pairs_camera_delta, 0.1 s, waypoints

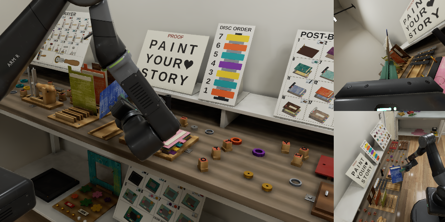R -134 -36 911, -35 -49 80, 64 50 59, 1. Base. Camera 462, 2 -93 -37

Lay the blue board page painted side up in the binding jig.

position x=+40 y=+21 z=-24 rotation rx=-4.8 ry=+6.3 rz=+27.2 grip=-1 | base forward=+0 left=+0 turn_left=+0.0
